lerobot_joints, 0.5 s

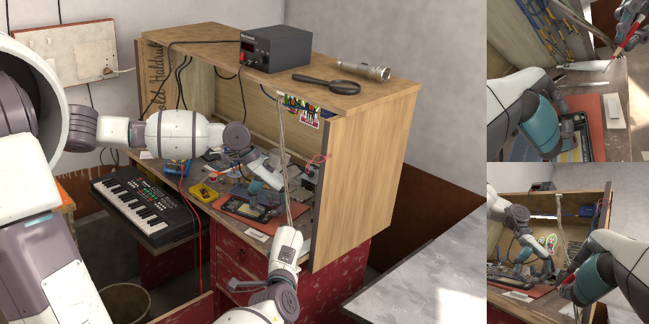R joints 16 35 -23 95 -7 18 56, 669 -167 830, 61 61 -50, 57 11 82, 0, tips 21 43 153, 24 70 155, 9 56 79. L joints 62 22 -55 71 67 -56 -22, 773 -5 778, -10 -7 -99, -57 82 0, 4, tips 24 -39 133, 27 -74 136, 9 -54 92. Torso joints 525. Base. Camera -74 -853 1592, 58 66 -47, 76 -65 3
{"right_j1.pos": 16.5, "right_j2.pos": 35.5, "right_j3.pos": -23.4, "right_j4.pos": 95.4, "right_j5.pos": -7.4, "right_j6.pos": 17.8, "right_j7.pos": 56.0, "right_grip.pos": 0, "right_thumb_x.pos": 21.5, "right_thumb_y.pos": 43.1, "right_thumb_z.pos": 152.8, "right_index_x.pos": 24.3, "right_index_y.pos": 70.2, "right_index_z.pos": 154.7, "right_middle_x.pos": 8.8, "right_middle_y.pos": 55.7, "right_middle_z.pos": 78.7, "left_j1.pos": 61.6, "left_j2.pos": 21.6, "left_j3.pos": -54.6, "left_j4.pos": 71.1, "left_j5.pos": 66.8, "left_j6.pos": -56.1, "left_j7.pos": -22.2, "left_grip.pos": 4, "left_thumb_x.pos": 24.2, "left_thumb_y.pos": -39.3, "left_thumb_z.pos": 133.3, "left_index_x.pos": 26.9, "left_index_y.pos": -73.9, "left_index_z.pos": 135.8, "left_middle_x.pos": 8.9, "left_middle_y.pos": -54.1, "left_middle_z.pos": 92.4, "t1.pos": 524.8, "forward.pos": 0.0, "left.pos": 0.0, "turn_left.pos": 0.0}

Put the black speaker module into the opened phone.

{"right_j1.pos": 16.5, "right_j2.pos": 35.5, "right_j3.pos": -23.4, "right_j4.pos": 95.4, "right_j5.pos": -7.4, "right_j6.pos": 17.8, "right_j7.pos": 56.0, "right_grip.pos": 0, "right_thumb_x.pos": 22.6, "right_thumb_y.pos": 51.5, "right_thumb_z.pos": 150.6, "right_index_x.pos": 25.3, "right_index_y.pos": 61.6, "right_index_z.pos": 151.9, "right_middle_x.pos": 8.8, "right_middle_y.pos": 55.7, "right_middle_z.pos": 78.7, "left_j1.pos": 52.5, "left_j2.pos": 20.8, "left_j3.pos": -49.8, "left_j4.pos": 85.1, "left_j5.pos": 24.6, "left_j6.pos": -60.9, "left_j7.pos": 36.9, "left_grip.pos": 0, "left_thumb_x.pos": 24.3, "left_thumb_y.pos": -42.0, "left_thumb_z.pos": 132.4, "left_index_x.pos": 26.9, "left_index_y.pos": -70.1, "left_index_z.pos": 134.7, "left_middle_x.pos": 8.8, "left_middle_y.pos": -54.3, "left_middle_z.pos": 93.0, "t1.pos": 524.7, "forward.pos": -0.1, "left.pos": 0.0, "turn_left.pos": 0.0}
